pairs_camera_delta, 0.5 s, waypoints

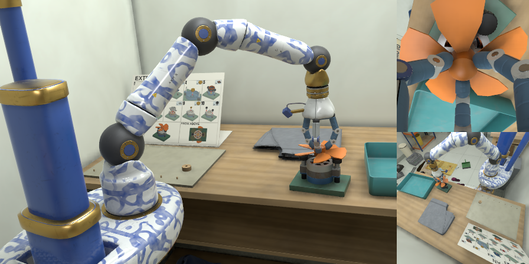R 350 41 1234, 12 95 30, 41 -33 85, 25, tips 0 -21 145, 18 10 145, -18 10 145. Base. Camera 595, -10 -94 -32

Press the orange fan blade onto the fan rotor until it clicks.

position x=+0 y=-4 z=-1 rotation rx=-0.1 ry=-0.1 rz=+0.4 grip=-15 thumb thumb_x=+0 thumb_y=+14 thumb_z=-6 index index_x=-18 index_y=-10 index_z=-9 middle middle_x=+19 middle_y=-11 middle_z=-9 | base forward=+0 left=+0 turn_left=+0.0
